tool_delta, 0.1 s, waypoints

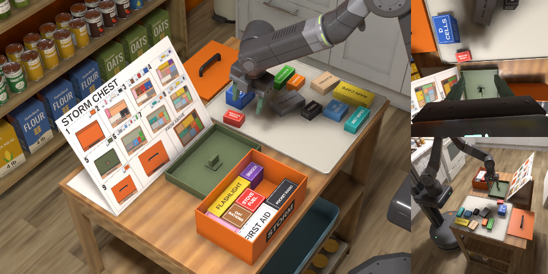R 71 1065 1175, -10 99 8, 79 12 -60, 67. Camera 1215, -3 71 70, 100 4 0

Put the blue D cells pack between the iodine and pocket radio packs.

R576434512492500500500
